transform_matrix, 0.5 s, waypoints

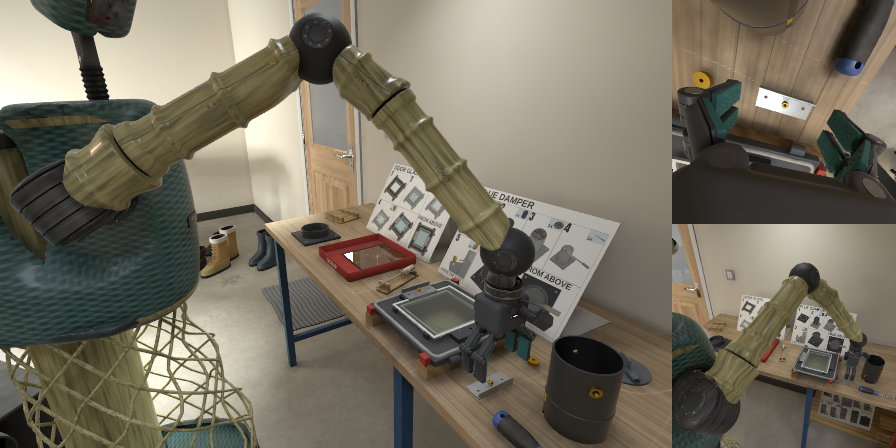R 831 -315 61, 0 0 -100, -91 -41 0, 104. Base. Camera 518 -896 568, 3 94 -33, 100 -6 -6
matrix: 0.409 -0.913 0.002 0.831 -0.913 -0.409 0.001 -0.315 0.000 -0.003 -1.000 0.061; gripper: 0.104
base: 0.000 0.000 0.000

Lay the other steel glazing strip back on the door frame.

matrix: 0.383 -0.924 0.006 0.827 -0.924 -0.383 -0.005 -0.314 0.007 -0.003 -1.000 0.009
